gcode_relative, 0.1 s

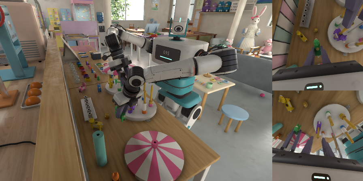R 447 32 192, -15 38 -91, -93 -37 0, 38. L 552 110 109, 5 -40 -91, -99 -12 0, 24. Base. Camera 826 596 549, -53 -70 -48, -81 59 2

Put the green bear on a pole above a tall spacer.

T1 G91 G1 X0.0 Y-0.5 Z1.8
T2 G91 G1 X-0.1 Y-0.7 Z1.7 A-0.2 B0.1 C0.9 S0.0
